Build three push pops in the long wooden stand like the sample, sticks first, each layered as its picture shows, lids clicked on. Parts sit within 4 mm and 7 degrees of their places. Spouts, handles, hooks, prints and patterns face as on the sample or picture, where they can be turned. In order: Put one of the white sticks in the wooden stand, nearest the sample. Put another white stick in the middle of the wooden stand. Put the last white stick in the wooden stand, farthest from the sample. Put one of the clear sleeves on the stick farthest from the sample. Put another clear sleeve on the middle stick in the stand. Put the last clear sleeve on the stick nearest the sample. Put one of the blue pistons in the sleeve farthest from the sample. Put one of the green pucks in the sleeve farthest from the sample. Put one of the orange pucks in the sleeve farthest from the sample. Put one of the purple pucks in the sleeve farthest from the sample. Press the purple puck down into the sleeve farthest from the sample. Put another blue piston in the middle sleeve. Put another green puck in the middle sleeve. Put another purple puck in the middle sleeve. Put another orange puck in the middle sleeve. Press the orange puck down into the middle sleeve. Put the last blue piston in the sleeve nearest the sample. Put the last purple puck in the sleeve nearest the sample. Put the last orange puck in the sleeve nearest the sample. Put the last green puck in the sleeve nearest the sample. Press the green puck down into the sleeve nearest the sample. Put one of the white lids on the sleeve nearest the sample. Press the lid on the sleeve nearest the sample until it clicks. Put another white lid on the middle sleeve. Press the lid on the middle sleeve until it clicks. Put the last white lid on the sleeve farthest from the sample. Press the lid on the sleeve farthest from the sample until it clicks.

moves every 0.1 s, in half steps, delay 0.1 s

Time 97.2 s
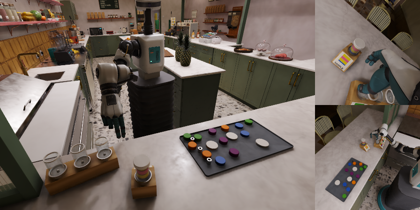C529 R465593375500600500530500405064t515507625i523587626m506587625r490540566l479539559e433595456

B500500547
B500500555
B500500562
B500500568
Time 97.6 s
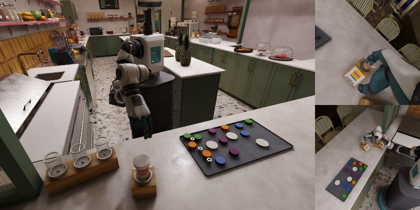C529 R491593373500600500544500410064t515507625i523587626m506587625r490540566l479539559e446595449

B500500573
B500500577
B500500578
B500500580
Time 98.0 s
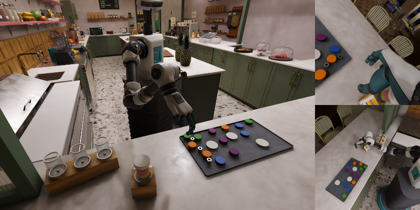C529 R529593378500600500563500422064t515507625i523587626m506587625r490540566l479539559e468595443

B500500581
B500500579
B500500576
B500500572
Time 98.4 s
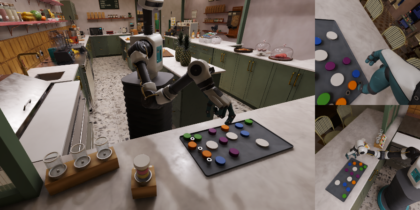C529 R568593393500600500580500439064t515507625i523587626m506587625r490540566l479539559e493595441

B500500567
B500500561
B500500554
B500500547
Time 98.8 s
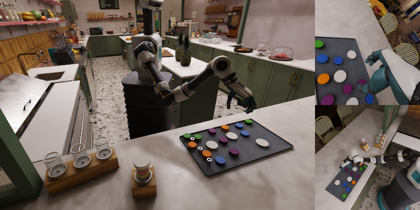C529 R593593409500600500589500454064t515507625i523587626m506587625r490540566l479539559e514595444

B500500537
B500500527
B500500518
B500500508
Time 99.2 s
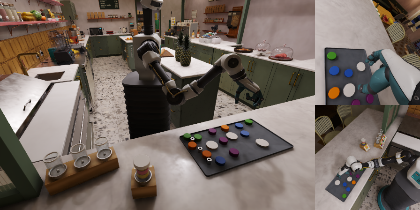C529 R609593424500600500594500466064t515507625i523587626m506587625r490540566l479539559e526595448

hold
hold
R501514510500498500500t500504500i500496500m500495500
R506536519500496500500
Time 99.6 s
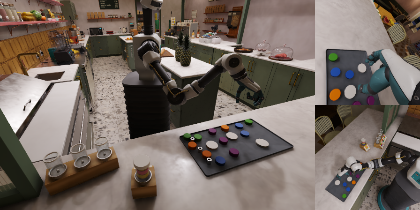C529 R610593424500600500594500467064t515507625i523587626m506586625r490540566l479539559e527595448

R511560528500492500500t500504500i500496500
R514574531500488500500t500504500i500499500m500498500
R513580533500484500500t501512499i500495500m500494499r500500498l500501498
R515584535499482498500t500503500i500498500m500498500r501500500l501500500
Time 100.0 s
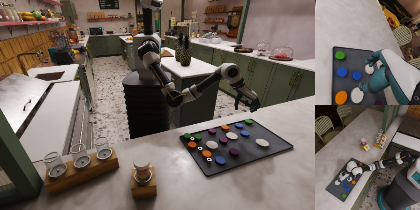C529 R613608430500600500596501474054t515513625i523582626m506581625r490540566l479539559e525601453

R515582535499482498500t500496500i501500500m500502500r500500501l500500501
R513576533500484500500
R511558528500488500500i500501500
R506540522500492500500t500499500
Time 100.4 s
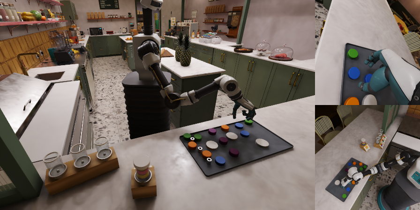C529 R616626437499600500599501486054t515512624i524581626m506581625r490540566l478539560e523607460

R502518511
hold
hold
hold
R501514504
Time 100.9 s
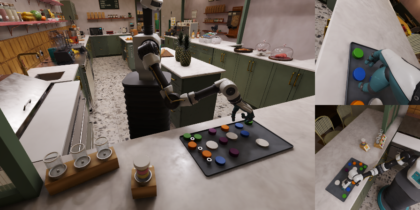C529 R617630439500600500599500488055t515512624i524581626m506582625r490540566l478539560e522609463

R502532506
R501540507
R498534504
R498518501499500498500
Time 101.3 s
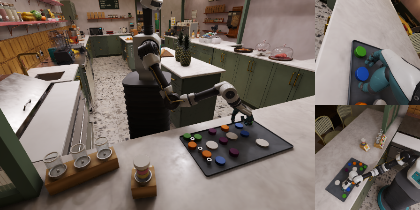C529 R618636439499600500599501488055t515512624i524581626m506582625r490540566l478539560e522610465

R498502501
hold
hold
Rt500505500i500495500m500495500
hold
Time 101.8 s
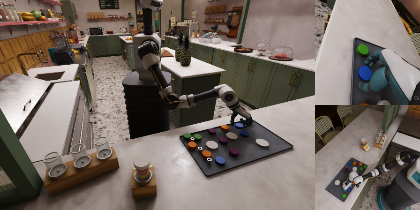C529 R618639439500600500599500488055t515512624i524581626m506582625r490540566l478539560e521611466

Rt500505500i500495500m500495500
Rt500504500i500494500m500495500
Rt500504500i500494500m500495500
Rt500504500i500494500m500495500
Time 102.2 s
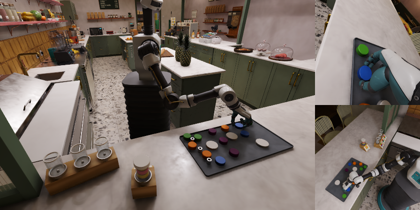C529 R618639439500600500599500488042t515518625i524575626m506575625r490540566l478539560e521611466

Rt500499500i500499500m500495500
Rt500507499i500496499m500498499r500500499l501500499
Rt501516497i499493498m500495498r500500497l501500497
Rt502523495i499490497m500493497
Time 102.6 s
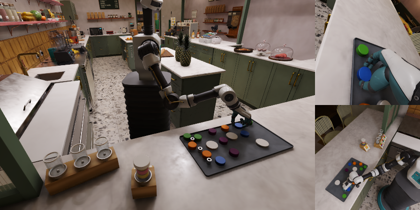C529 R618639439500600500599500488039t515517625i524571626m506572625r490540566l479539559e521611466

R498494501t502521495m500492497r500500497l501500497
R497476500t502521495i499489497m500490497r500500497
R496454495500502500500l501500498
R493434480500506500500i498489498r500500497l500500498
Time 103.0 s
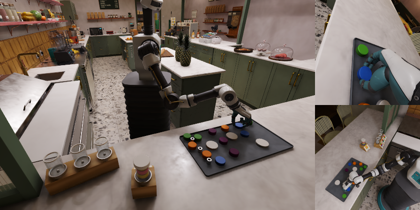C529 R618637439500600500599500488036t515520624i524571625m506572625r490540562l479539556e521611465

R487422464500510500500
R482416452500512500500r500501497l500500498
R481420448500514500500
R480422443500516500500
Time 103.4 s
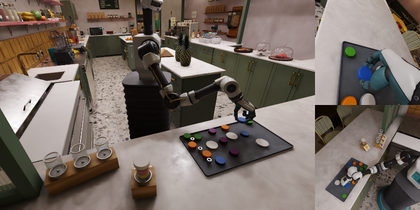C529 R615622432500600500598500482036t515520624i524571626m507572625r490540559l479539553e522606457

R478422439500516500500r500501498l500501499
R478426439500516500500
R479428436500516500500
R477434435500516500500r499501499l500501499
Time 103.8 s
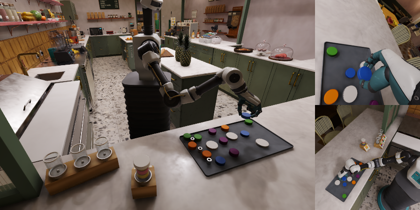C529 R611606418500600500595500470036t515520624i524571626m507572625r490542557l479540552e521597446

R477440438500514500500
R481458448500512500500
R485476462
R491490481
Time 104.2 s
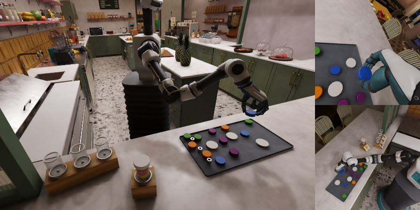C529 R607595405500600500592500460036t515520624i524571626m507572625r490542556l478541551e520588438

R496494495
R498496504500502500500
hold
hold
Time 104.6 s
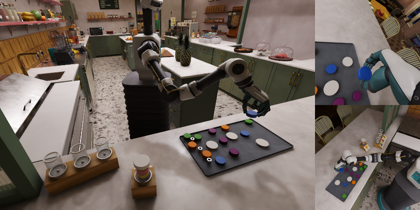C529 R606594402500600500591500459036t515520624i524571626m507572625r490542556l478541551e519587437

hold
hold
hold
R500496503
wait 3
